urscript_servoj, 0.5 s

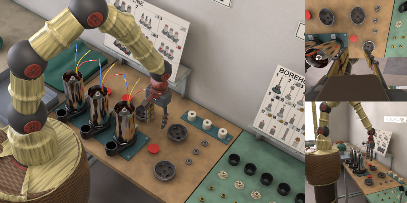R joints 26 10 38 101 1 31 -27, 468 -211 245, 0 1 -100, 0 -100 -1, 54. Torso joints 387. Base. Camera -481 -851 1594, 56 39 -73, 60 -80 4
servoj([0.4542, 0.1780, 0.6639, 1.7547, 0.0142, 0.5495, -0.4698])
rq_move(151)
set_torso([0.387])
set_base([0.000, 0.000, 0.0000])

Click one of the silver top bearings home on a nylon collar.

servoj([0.5762, 0.4350, 0.6347, 1.5052, -0.0002, 0.5618, -0.5803])
set_base([0.000, 0.000, -0.0001])
